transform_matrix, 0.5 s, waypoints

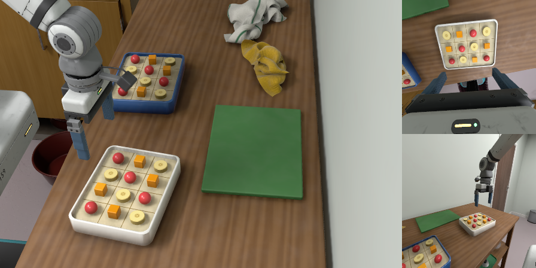R 435 -71 186, -1 0 -100, -13 -99 0, 110. Base. Camera 756 -776 840, -12 74 -67, 99 13 -3
matrix: 0.991 -0.132 -0.010 0.435 -0.132 -0.991 -0.002 -0.071 -0.009 0.004 -1.000 0.186; gripper: 0.110
base: 0.000 0.000 0.000

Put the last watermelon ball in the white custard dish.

done
